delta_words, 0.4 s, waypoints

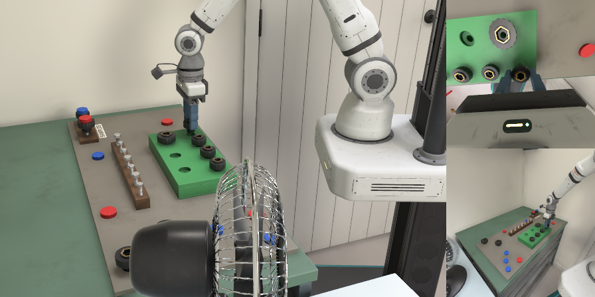R -83 568 1297, -1 100 0, -36 0 93, 39. Camera 658, 0 45 89, 100 -1 0

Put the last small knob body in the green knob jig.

R right 1 down 5 near 1 tipaway 0 close 12
